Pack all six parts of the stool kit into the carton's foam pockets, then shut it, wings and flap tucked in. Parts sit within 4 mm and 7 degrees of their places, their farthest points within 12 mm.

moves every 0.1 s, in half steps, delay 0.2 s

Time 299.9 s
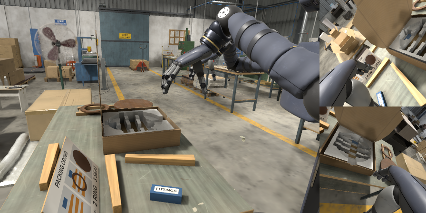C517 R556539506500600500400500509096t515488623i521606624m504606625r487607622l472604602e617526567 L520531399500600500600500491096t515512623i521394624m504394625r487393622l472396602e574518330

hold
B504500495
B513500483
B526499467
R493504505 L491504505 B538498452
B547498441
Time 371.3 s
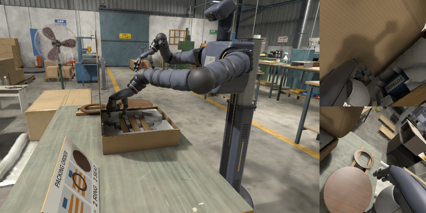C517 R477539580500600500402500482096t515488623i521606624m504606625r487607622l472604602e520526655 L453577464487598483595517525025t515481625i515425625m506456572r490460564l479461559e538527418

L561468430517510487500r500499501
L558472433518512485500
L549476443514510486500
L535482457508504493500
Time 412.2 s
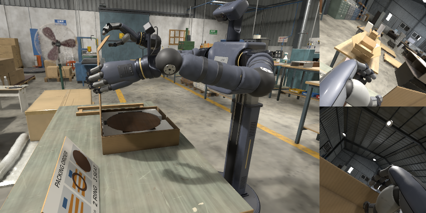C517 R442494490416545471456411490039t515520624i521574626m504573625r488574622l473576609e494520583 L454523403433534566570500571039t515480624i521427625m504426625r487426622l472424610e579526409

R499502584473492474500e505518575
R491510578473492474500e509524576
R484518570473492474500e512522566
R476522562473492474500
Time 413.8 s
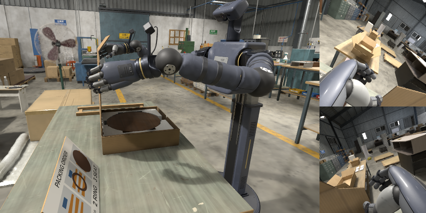C517 R422516530471543415405478521039t515520624i521574626m504573625r488574622l473576609e504538622 L454523403433534566570500571039t515480624i521427625m504426625r487426622l472424610e579526409

R473532512480494482500
R478522510486498486500
R489512506
R499504503497500499500
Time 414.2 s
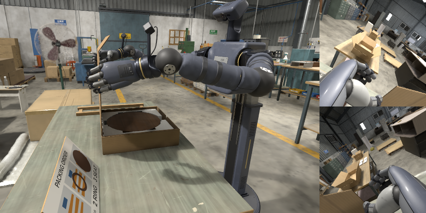C517 R417522532480534408402494519039t515520624i521574626m504573625r488574622l473576609e505540622 L454523403433535566570500571039t515480624i521427625m504426625r487426622l472424610e579526409

hold
R500500500
R500500496 L500500504
R505500479502500499500 L498500522499500503500
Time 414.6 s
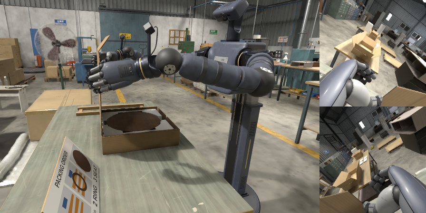C517 R416523533481532407402496519039t515520624i521574626m504573625r488574622l473576609e505541622 L454523403433534566570500571039t515480624i521427625m504426625r487426622l472424610e579526409

R508498459501500497500 L496500540
R513498444501502497500e487500466 L491500555499498503500
R518500440499504498500 L486498561501496502500
R518498444500504500500 L485500557501496502500
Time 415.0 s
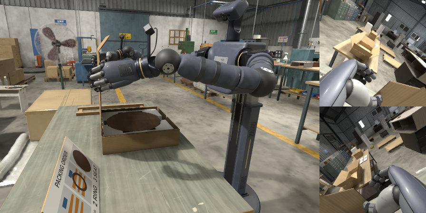C517 R417523525481533408402497520039t515520624i521574626m504573625r488574622l473576609e503541617 L453523411432534565570501572039t515480624i521427625m504426625r487426622l472424610e580525408

R514500456500504500500 L486498548500496500500
R508498476 L492498529500498500500
R504500492
hold
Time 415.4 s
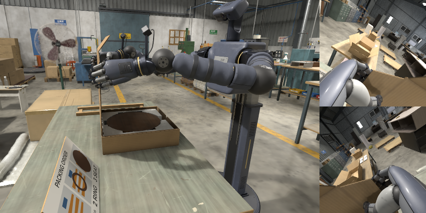C517 R420523515478533408402498522039t515520624i521574626m504573625r488574622l473576609e501543611 L450523421430534564568502573039t515480624i521427625m504426625r487426622l472424610e579524408

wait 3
R500502500
L500500500
hold
hold
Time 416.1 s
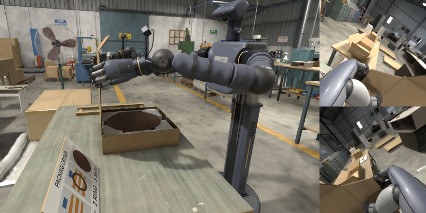C517 R420523515478533408403497522039t515520624i521574626m504573625r488574622l473576609e501543610 L450523421430533564568502573039t515480624i521427625m504426625r487426622l472424610e579524408

R506500500500512500500t500503501i500495500m500496500r500496500l500496500 L506502504500488500500t500496500i500504500m500504500r500505500l500503500
R513500500500524500500t500504501i500494500m500495500r500495500l500495500 L511502507500476500500t500495500i500505500m500505500l500504500
R517500500499530503500t500504500i500493500m500495500r500495500l500495500 L514500510501470502500t500495500i500505500m500505500r500505500l500500499
R519500499497534503500t500506500i500493500m500495500r500495500l500495500 L514500510501466502500t500496500i500505500m500505500r500505500l500498500
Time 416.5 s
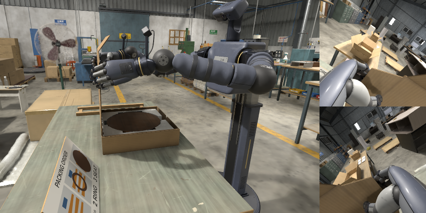C517 R421523515471533410405498530033t515522625i521570626m504570625r488571622l473573609e502545609 L451524421425534557561502579033t515477624i521430625m504429625r487429622l472426610e581524408

R519502499497536503500t500506500i500493500m500495500r500495500l500495500e504526466 L515500511500464504500t500496500i500505500m500505500r500505500
R521502499497536503500t500505500i500493500m500495500r500495500l499500500e501518463 L515500511500464504500t500496500i500505500m500505500r500505500e492524507
R523502498496536501500t500500499i500493500m500495500r500495500l500501500 L516500513501464504500t500496500i500505500m500505500r500505500
R524502495496536501500m500495500r500495500 L519500516502464506500t500501500i500505500m500505500r500501500l501500500
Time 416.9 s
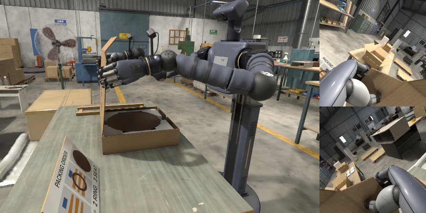C517 R424523516447530421416496554021t515526625i521562626m504564625r488565622l472570609e503551602 L454524422412532536539503592022t515473624i521436625m504435625r487435622l472422609e581530409

R526504495497534503500i500499499m500495500r500500499 L520500518500466506500t500501500i500501500m500505500
R529504491497532503500m500495500 L516500520500468504500i500499500m500505500
R527504488497530503500t501501500m500495500 L515500524501470504500m500505500l500499500
R527504486497528503500m500495500r500499500 L516500526501472504500m500506500
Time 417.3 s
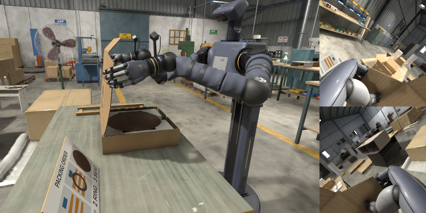C517 R429524517428527436433496574020t514525624i522562626m504558626r488565622l472572609e504555593 L457524424405528512514503599020t514473624i521436626m504441626r487434622l473422609e577534412

R529504485497526503500t501503500i499496499m500499499r500499500l500499500e501500452 L515500529500474504500t501496499i500504499m500501499e465506522
R530502482497522503500t502514497i499490497m500496497r500498499e501496457 L514500531500478504500t502485496i500510497m500504497r501504499
R528502479496518501500t503524493i499485495m500494496r500496499 L510500533501482504500t503476492i499515495m500506496r501505498
R526504478498514501500t503524491i499484494m500493496l501498500 L507502531501486504500t503476491i499516495m500508496r501505498
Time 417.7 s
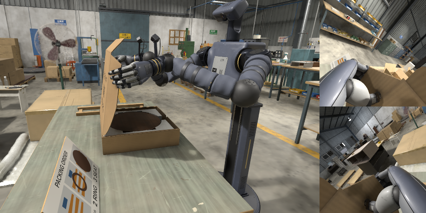C517 R433524516416523451449497586015t515529623i521562626m504556625r488566622l472573609e504556584 L461524427403524493494503600014t515468623i521437625m504443626r487434622l472420609e571537415

R520504480499508503500t502517493i499486495m500490495r500496499l501497500 L505504526499490503500m501509496r500505498l500501500
R510502488t501513495i500491498m501488495r500496499l501496500 L502502516t501488495m501512495
R505500492500500500500t502511496r500496499
Rt502512496i500490497m501487495l500497500 Lt501488495i500511496m501513494
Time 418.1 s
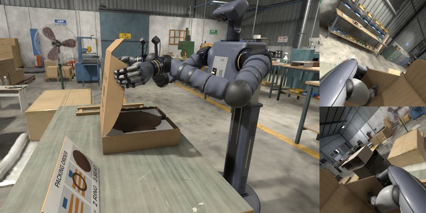C517 R436525514412521457456498590000t516541620i520554623m504556625r488563621l472572609e505556579 L463525430403522485485502599000t516456620i520444624m504442626r488436621l472421609e567538418

R502500493t502514495i499490496m500486494l500497500 Lm501513494l500501500
R503498501500500500500i499490496r500497499 L503498501500500500500
Rt502515494i499489496m500486494l500497500 Lt501487494m500513494
Rt502517493m501486494 L501498502r500502500l501501500
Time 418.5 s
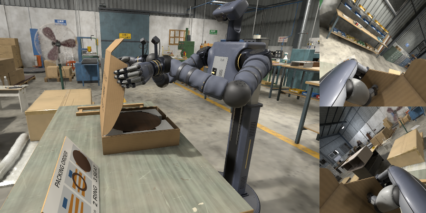C517 R437525514412521458456498590000t516540621i521553624m504555626r487561621l472569609e505556579 L463525430404522485485502599000t516457620i521445624m505443626r487437621l472422609e567538419

R501500497l500497499 Lt502485494
hold
R502500495 L500500506m501513494r501503499
R510502486499502498500 L503502518500500500500
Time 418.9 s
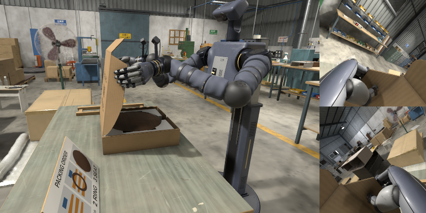C517 R437525515412520458456498590000t516539622i521551624m507553626r487560621l472567609e505556579 L463525430403521485485502599000t516457621i521445624m504443626r487437621l473423609e567538418

R518504478 L505504530501498502500e487516516
R521504475498502501500m498486492 L506504534501498502500e484524521
R522504474499502503500 L506504534501498502500i499512496m500514493r500501500e485526523
R522506474499502503500 L506506532499498503500r500501500e485524523
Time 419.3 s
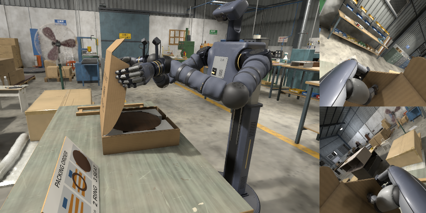C517 R439525513411520460458498591000t516541622i521552625m507553626r487559620l472566608e506556577 L464525432404520483483502598000t517456621i521444624m505443626r488439621l473423609e566540420

R521506475499502503500 L506506532499500503500i499513495e486520520
R515504482 L503504525t500486493
hold
Lm500512494
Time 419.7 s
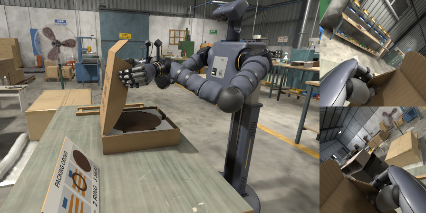C517 R443526510409517463462499593000t516539622i521553625m505552625r487559620l472565608e507557573 L466526437404517479479502598000t517457622i520444625m505444626r488440620l473423609e564545424

Lr500501500
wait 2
R505502492 L503504514499502498500
R511506496502496499500 L512506515e504514505
R523510500 L523512517e513528506
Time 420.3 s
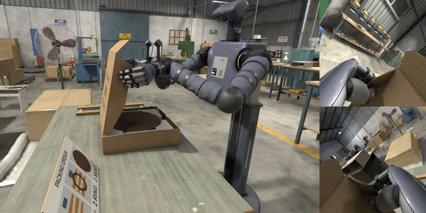C517 R443526510409517463462499593000t516539622i521553625m505552625r487559620l472565608e507558573 L466526437404517479479502598000t517458622i520444625m504444626r488441620l473423609e564545424

R534516504503496501500 L534518522498504501500e520540508
R545524507501496504500 L543524524496502501500e525550510
R550530509502498506500 L548530527496502501500e532560516
R552534508502498506500 L549536529496502501500e536568523
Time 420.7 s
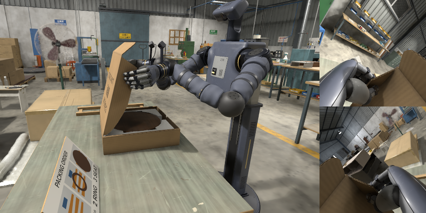C517 R447528512409517463462498592000t516539622i521553625m505552625r487559620l472565608e508560575 L470528438404516479479502598000t517458622i520444625m504445626r488441620l473423609e566550425

R552538508503498503500e529542515 L549540529496502501500e541568525
R552542508503498503500e547558506 L548544527496502501500e547568529
R552546508503498503500e559566504 L546546526496502501500e551568534
R550548507503498503500e564564506 L543550524496502501500t499485493m501510495r500501500e556566537
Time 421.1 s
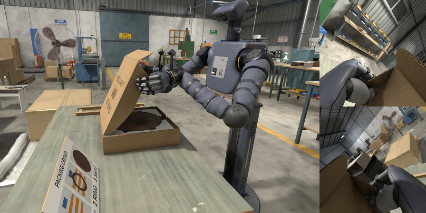C517 R458534515408512463462496593000t516539622i521553625m505551625r487559620l472565608e513567579 L482534442403513477478504597000t517458622i520444624m504445626r488441620l473423609e574564429

R545550507503498503500e552550515 L541552523494502502500e559556531
R541552506503498503500e549542518 L538554522494502500500e556538518
R538552505503498503500e554540518 L533554520
R536552504505498502500e546532519 L530556519496502500500
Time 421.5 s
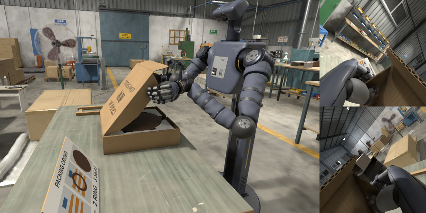C517 R469544518407509464463494593000t516539622i521553625m505551625r487559620l472565608e525580582 L492543445403509476477507597000t516458622i520444624m504446626r488442620l473423609e586577435

R531552503505498502500 L528554517
R527550503 L523552515497502497500
R522548502503500501500 L519550512497502499500
R518544502e540522509 L515548511
